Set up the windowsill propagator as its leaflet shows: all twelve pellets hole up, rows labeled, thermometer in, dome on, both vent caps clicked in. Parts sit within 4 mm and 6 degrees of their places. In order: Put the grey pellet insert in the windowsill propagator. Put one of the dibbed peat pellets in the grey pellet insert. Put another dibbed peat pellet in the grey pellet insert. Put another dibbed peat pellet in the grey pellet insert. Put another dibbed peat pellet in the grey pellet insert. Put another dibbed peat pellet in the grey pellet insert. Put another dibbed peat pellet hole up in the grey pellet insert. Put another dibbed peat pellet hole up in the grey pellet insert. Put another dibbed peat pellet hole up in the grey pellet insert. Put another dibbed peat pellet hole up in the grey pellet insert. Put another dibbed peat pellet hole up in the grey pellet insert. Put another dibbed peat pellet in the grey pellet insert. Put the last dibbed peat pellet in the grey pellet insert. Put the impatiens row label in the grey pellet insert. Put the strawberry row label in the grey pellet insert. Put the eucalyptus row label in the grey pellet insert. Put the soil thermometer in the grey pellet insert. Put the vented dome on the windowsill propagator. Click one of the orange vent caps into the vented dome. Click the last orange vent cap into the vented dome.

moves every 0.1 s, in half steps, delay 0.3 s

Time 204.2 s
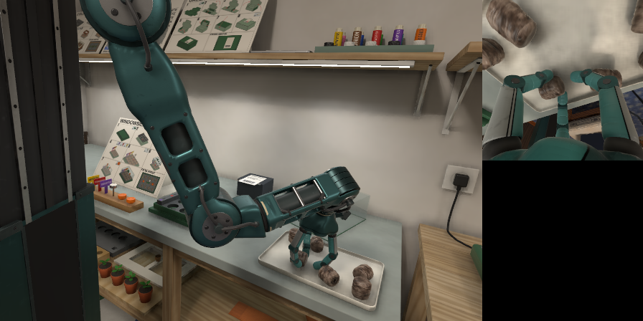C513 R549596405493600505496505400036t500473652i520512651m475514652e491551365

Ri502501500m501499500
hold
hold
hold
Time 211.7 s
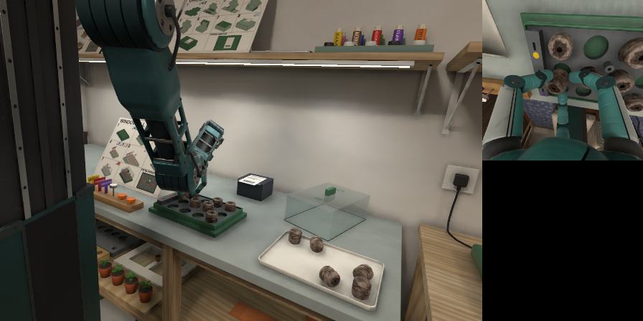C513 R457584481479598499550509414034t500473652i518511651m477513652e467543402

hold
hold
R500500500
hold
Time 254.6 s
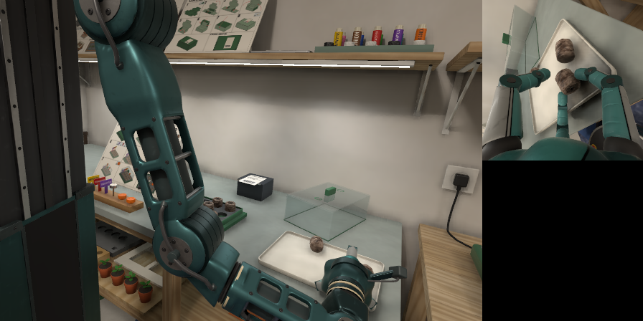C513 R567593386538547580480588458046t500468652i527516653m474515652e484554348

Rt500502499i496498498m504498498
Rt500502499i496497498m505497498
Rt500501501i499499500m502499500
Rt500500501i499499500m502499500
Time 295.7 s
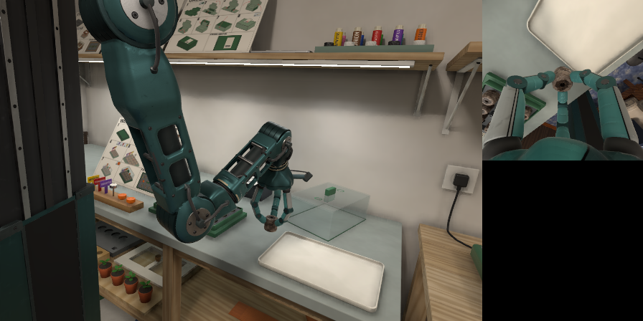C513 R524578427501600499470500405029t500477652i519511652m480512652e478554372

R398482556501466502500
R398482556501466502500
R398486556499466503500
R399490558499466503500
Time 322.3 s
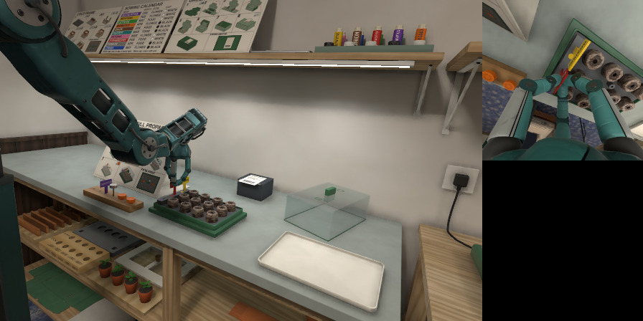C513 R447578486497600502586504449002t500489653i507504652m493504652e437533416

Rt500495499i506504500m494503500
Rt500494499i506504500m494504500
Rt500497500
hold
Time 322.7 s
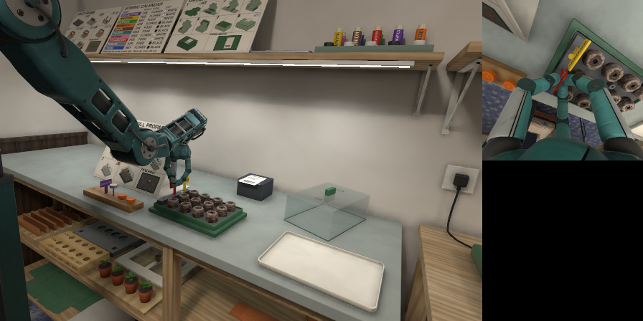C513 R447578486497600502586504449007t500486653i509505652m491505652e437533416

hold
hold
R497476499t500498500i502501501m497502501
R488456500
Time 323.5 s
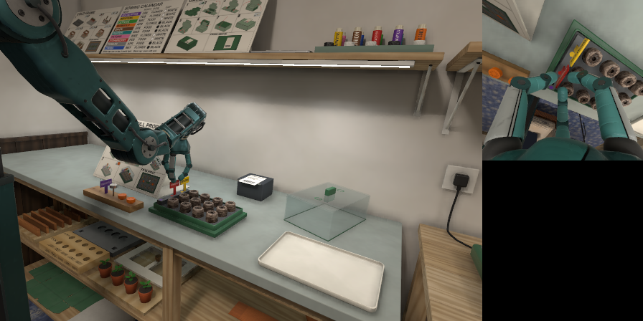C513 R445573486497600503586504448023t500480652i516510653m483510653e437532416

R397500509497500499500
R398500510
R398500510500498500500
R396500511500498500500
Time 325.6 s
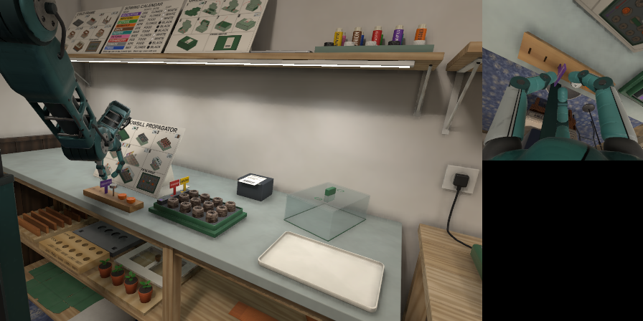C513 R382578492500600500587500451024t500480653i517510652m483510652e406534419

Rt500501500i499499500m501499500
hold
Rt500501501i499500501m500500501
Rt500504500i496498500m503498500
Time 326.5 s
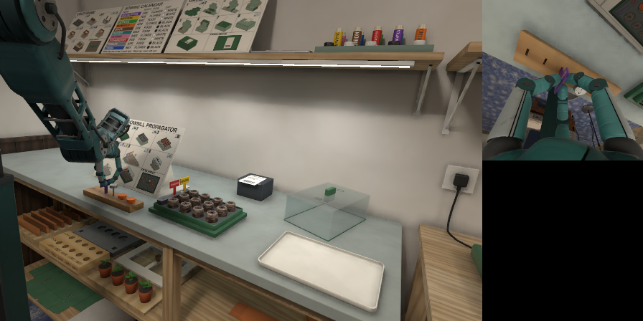C513 R381584492500600500588500452009t500488652i511506653m488507652e406535418

Rm505497499
Rt500504498i496498499m502499498
Rt500508497i492495497m505497497
Rt500511495i488493494m508495494
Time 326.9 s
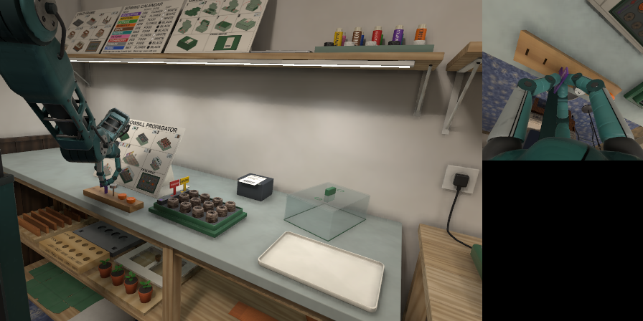C513 R381584492500600500588500452006t500487653i509505652m492505653e406535418

Rm510494494
hold
Rm509494494
Rm508494495
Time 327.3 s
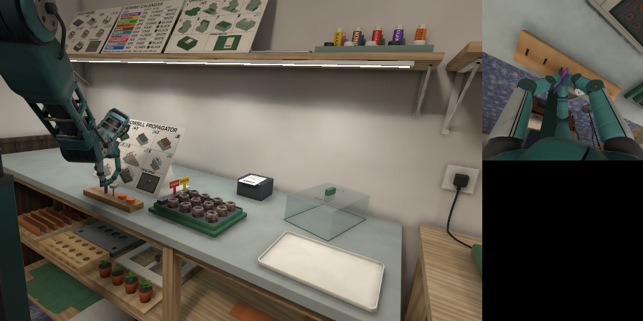C513 R381584492500600500588500452003t500488653i508504652m493504652e406535418

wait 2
R500490500m508494495
R500480500m508494495
R500476500i491494495m508493495
R500474500i491494494m508493495
R500460500i491494494m507493495
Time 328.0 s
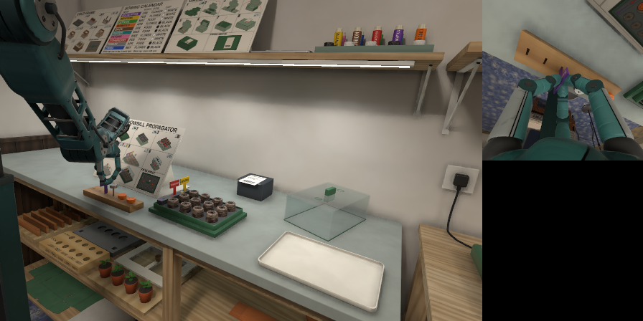C513 R381584492500600500588500452001t500489653i507504652m494504652e406535419

R504444500i491494494m507493495
R526436492i492494495m507493495
R551440484i492494495m507493495
R578462476500502500500i492493495m507493495
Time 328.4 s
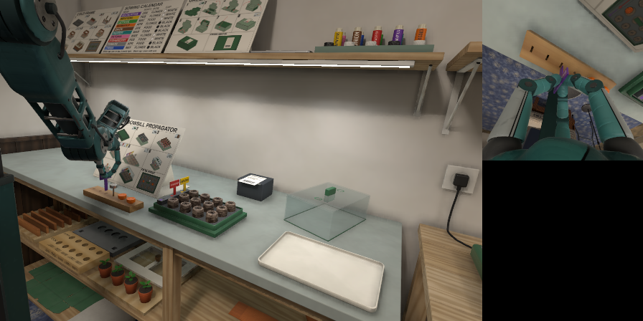C513 R381576492500600500588500452001t500489653i507504652m494504652e405534419

R596486470i492493494m507492495
R604500468497502499500i492493494m507492495
R605500470497502499500i492493494m506492495
R602500469i492493495m506492495
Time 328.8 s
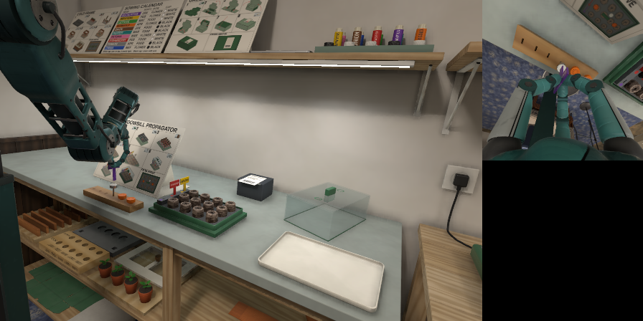C513 R393566488500600501587501451001t500489653i507504652m494504652e410534420

R602500469500502500500i492493495m506492495
R604502468i492493495m506492495
R604502468i492493494m506492495
R599504471497502499500i492493494m506492495
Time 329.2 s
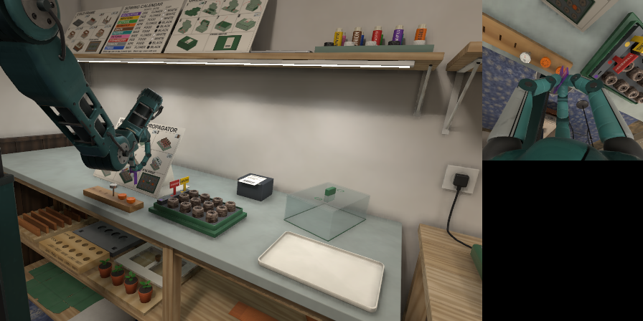C513 R415566482500600500587500450001t500489653i507504652m494504652e420538415

R591512473i492493495m506492496
R559528482i492493495m506492495
R526542492i493493495m506492495
R503532498t500510495i492493495m506492495
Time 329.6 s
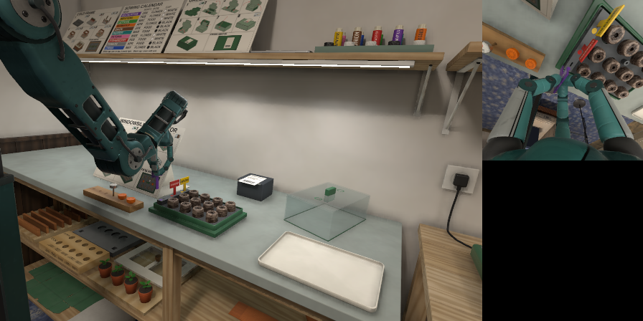C513 R436567476500600500586500449001t500489653i507504651m494504652e430539412

Ri493493495m505492496
Ri493493495m505492496
R500500500i493493495m505491496
Ri493493495m505491496
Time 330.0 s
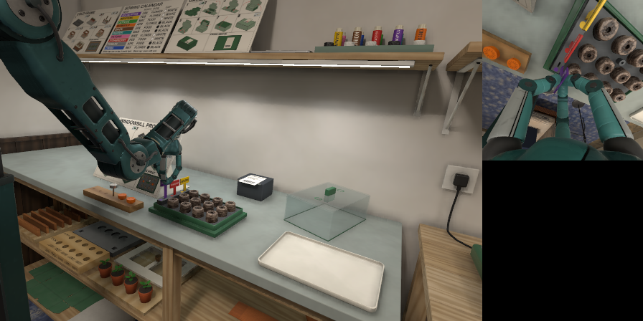C513 R441573474500600499586500449001t500489653i507504652m494504652e433540409

Ri493493495m505491495
Ri493493495m505491495
Ri493493495m505491495
Ri493493495m505492496
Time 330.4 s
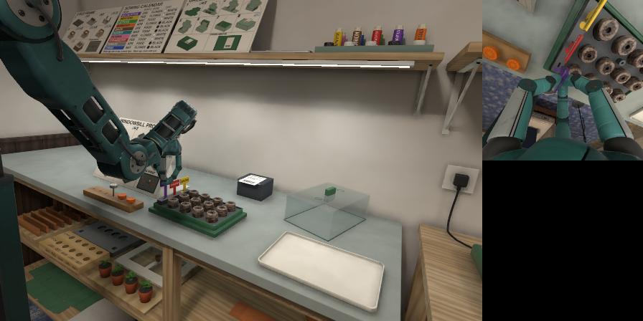C513 R441573474500600499586500449001t500489653i507504652m493504652e433540409

Ri493493495m505492496
R500500500501500502500i493493495m505492496
R497500502504500502500t499510495i493492495m505492496
R492500502505498504500t499510495i493492495m505492496
R492502502t499510495i493492495m505492496
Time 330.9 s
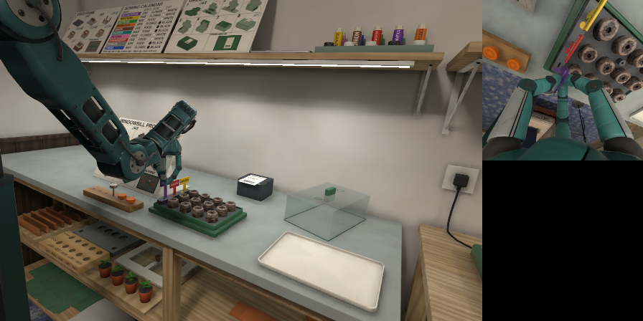C513 R441573474500600499586500449001t500489653i507504652m493504652e433540409

R497506502t499510495i493492495m506492496
R498508501t499510495i493492495m506492496
R500508500t499510495i493492495m506492495
R500506500t499510495i493492495m506492495
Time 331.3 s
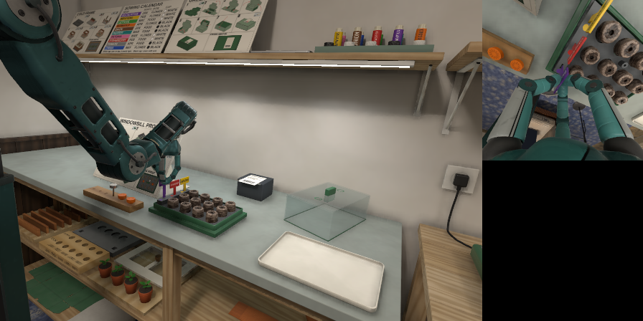C513 R440573475498600502586503450001t500489653i507504652m493504652e433540408

R500506500t499510495i493492495m505492495
Rt499510495i493492495m505492496
Rt499510495i493492495m505492496
Rt499510495i494492495m505492496
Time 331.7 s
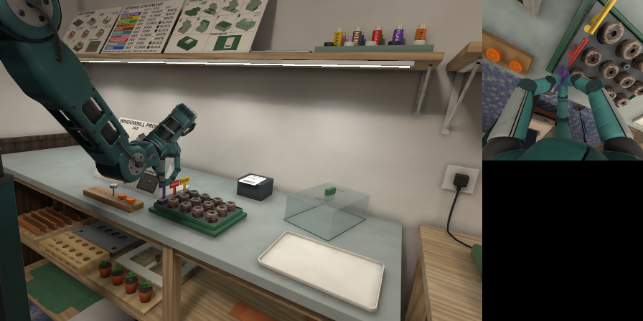C513 R440575475498600502586503450001t500489653i507504652m494504652e433541408

Rt499510495i494492495m506492496
R502502499t499510495i494492495m506492496
R501512497t499510495i494492495m506492495
R499520498t499507496i495494496m504494496
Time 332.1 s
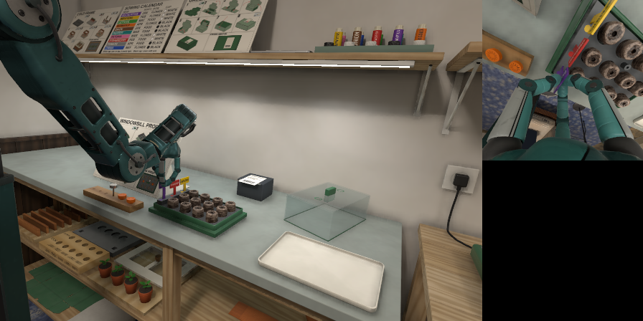C513 R440575475498600502586503450001t500489653i507504652m493504652e433541408

R500516500t500503499i498498499m501498499
R500506500t500499500i501500500m499500500
Rt500499500i501501500m499501500
R500500500t500498500i502501500m498501500
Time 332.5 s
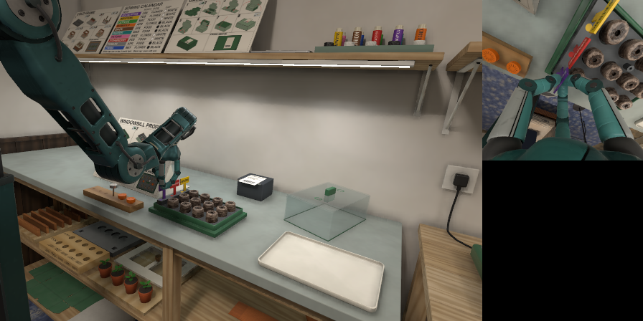C513 R440578475498600501586503450002t500489653i507504652m493504652e433541407

Rt500498500i502501500m498501500
Rt500495499i506503500m493504500
Rt500495499i506504500m493504500
Rt500497499
Ri503502501
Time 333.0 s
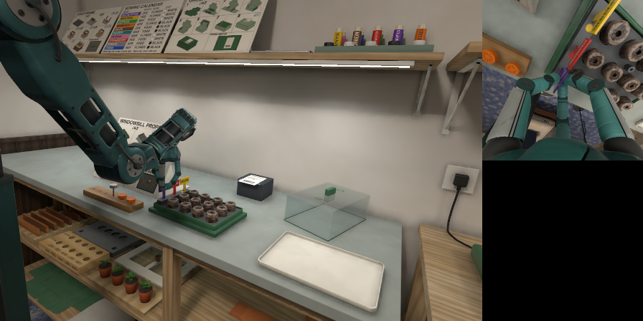C513 R440578475498600502586503450007t500486653i509505652m491505652e432542407

Rt500501500
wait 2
R498474501
R490452503t500497500i503502500m497502500
R460454511t500491500i508504500m492504500
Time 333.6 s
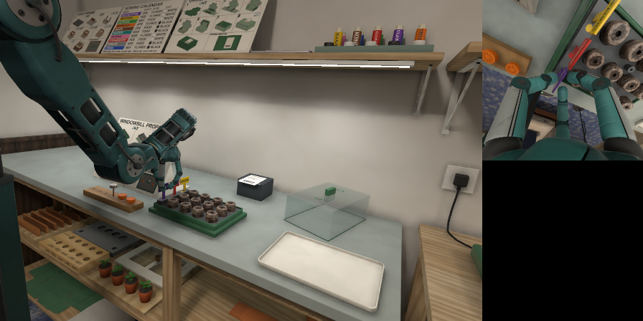C513 R440578475498600502586503450019t500482652i515509653m485509652e432542407

R426476520t500491500
R404490525499498498500i506503500
R398496527
R398500527
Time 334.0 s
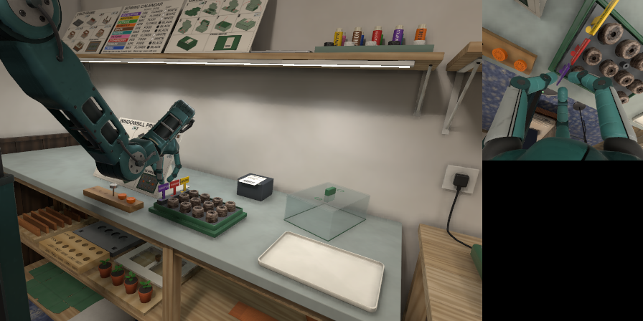C513 R437571476498600502586503450025t500479652i518510653m482510652e432540409

R400500527500498500500
R400500527499498498500
R400502527
R410516524
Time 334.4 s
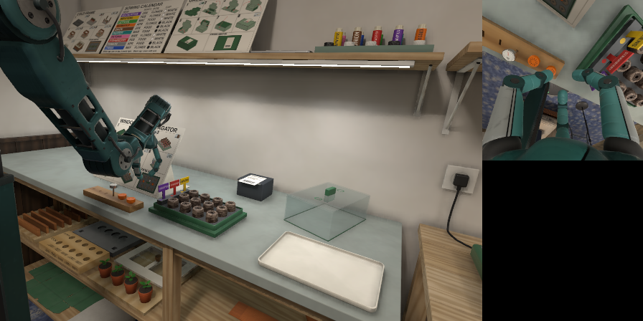C513 R419570480499600501587502450037t500473652i523513653m477513652e422540412

R426534520500498500500
R456548512
R484546505
R500530500
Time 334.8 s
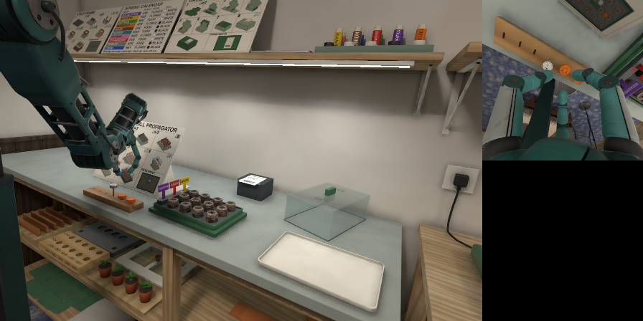C513 R396571487500600500587500451038t500473652i524514653m477513652e413537416

R502512499
hold
hold
hold
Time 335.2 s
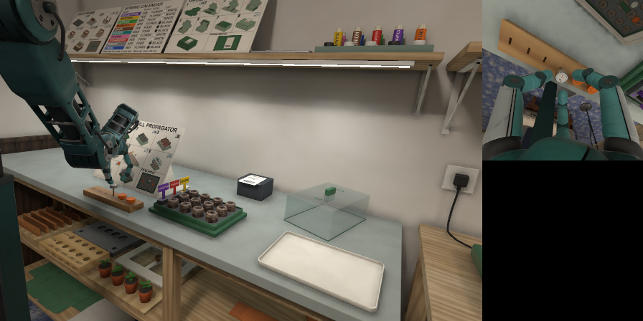C513 R390580488500600499588500452038t500473652i524514653m477513652e410538416

hold
hold
R495508496
R490518494t500502500i498499500m501499500
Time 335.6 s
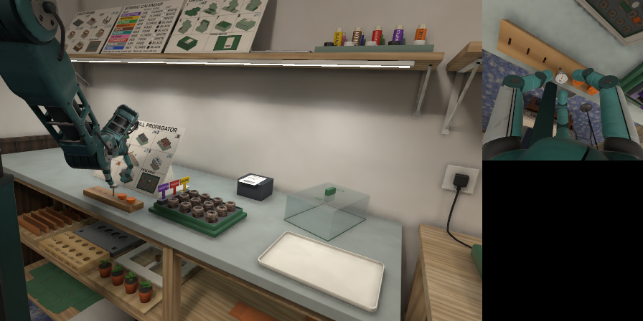C513 R391580488500600500588500452038t500473652i524514653m477513652e410538415

R491526496t500503499i495497498m504498499
R497526499t500501500i499499500m501499500
R500516500t500502500i496498499m503498499
R500506500t500500501i501501501m499501501
hold
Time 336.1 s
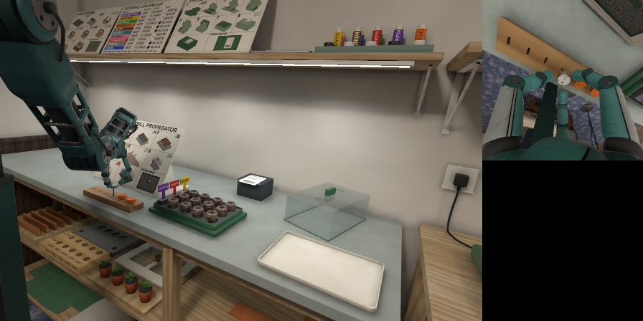C513 R389583487500600500588500452035t500474652i522513652m478513652e409539414

Rt500502501i499499501m501500501
Rt500505500i496498500m504498500
Rt500506500i495497500m505497500
Rt500505500i495497500m505497500
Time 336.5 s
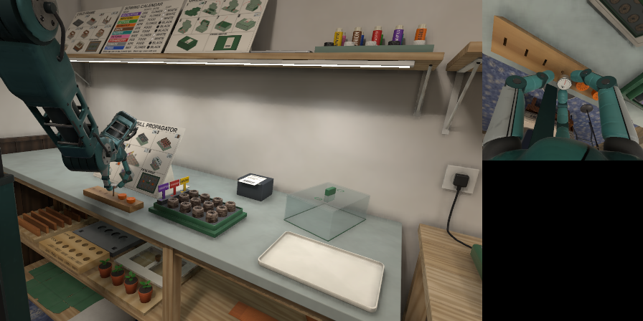C513 R389586487500600500588500452033t500475653i521512652m479512652e409539414

Rt500503499i497498499m503498499
Rt500505497i493496496m506496496
Rt500508496i490494494m510494494
Rt500508496i489494494m510494494
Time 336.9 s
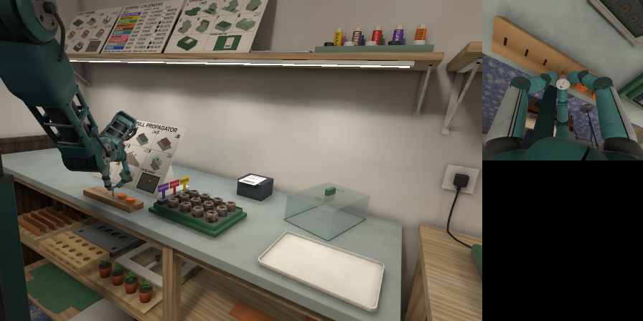C513 R389586487500600500588500452023t500481653i517510653m482510653e409539414

Ri490494495m510494495
hold
hold
R500490500
R500480500
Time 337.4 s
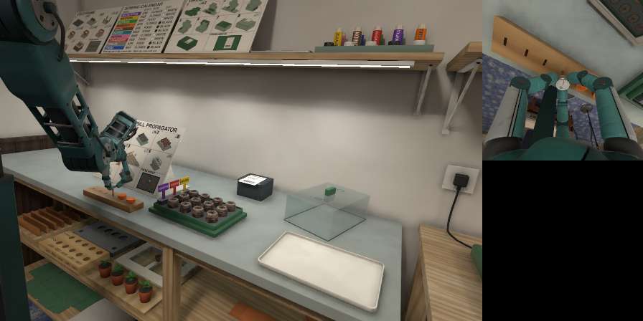C513 R389586487500600500588500452021t500482652i516509652m483510652e409539414

R500474500
R503474501500502500500
R515466498500504500500
R532458495500506500500
R561454490500512500500
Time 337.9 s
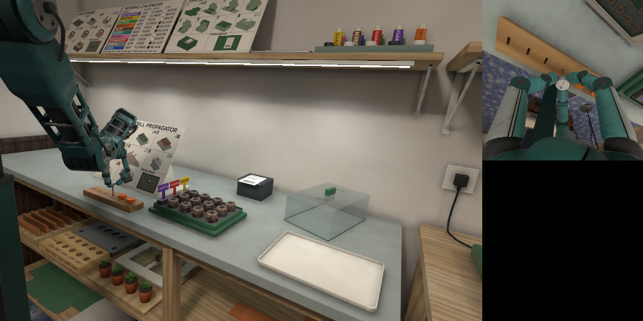C513 R389582487500600500588500452021t500482652i516509652m483510652e409539414

R589454486500520500500
R603456482498524501500
R606456483497522499500
R604456484499518498500
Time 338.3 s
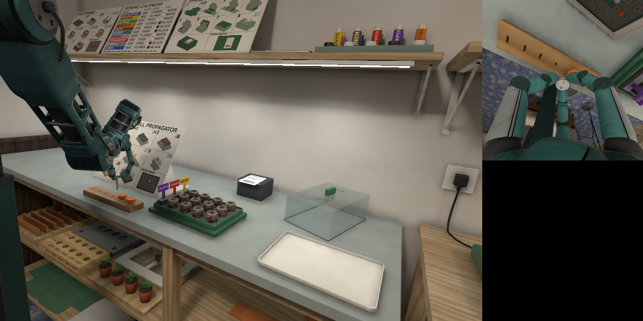C513 R396574487500600501585500448021t500482652i516509652m483510652e412539415

R602456485499516498500
R602456485500514500500
R604458484500514500500
R607472482500514500500
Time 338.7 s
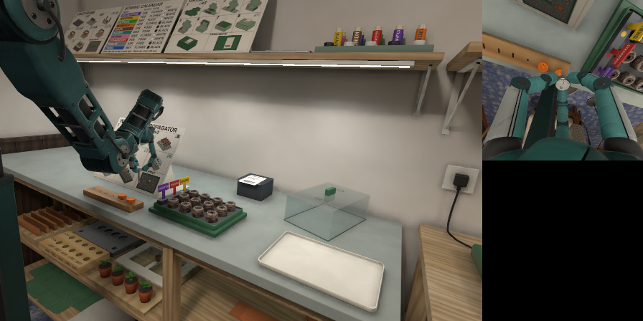C513 R417565483500600500576500435021t500482652i516509652m483510652e422539414

R608490484499512498500
R606520483499508498500
R601540483
R595548485500488500500
